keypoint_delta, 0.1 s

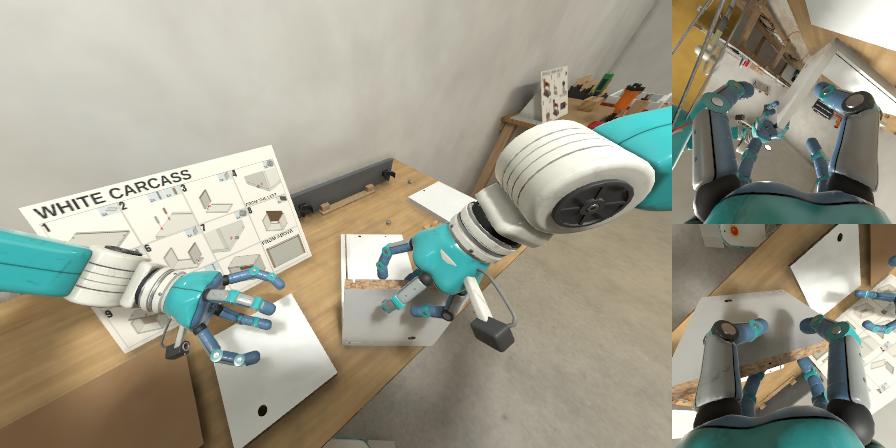R 93 287 174, -39 92 8, -64 -33 70, 50, tips 0 -32 123, 32 0 123, 0 32 123, -32 0 123. L -103 319 151, 95 30 -13, -27 94 21, 86, tips 0 50 123, 49 0 123, 0 -50 123, -50 0 123. Base. Head 2 42. Camera 481, 0 67 74, 100 0 0

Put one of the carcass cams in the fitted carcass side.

R508465499500501499499501499t500499500i500500500m500500500r500500500 L500500500499504500501496498t500500500i501500499m500500500r500500500 B500500500
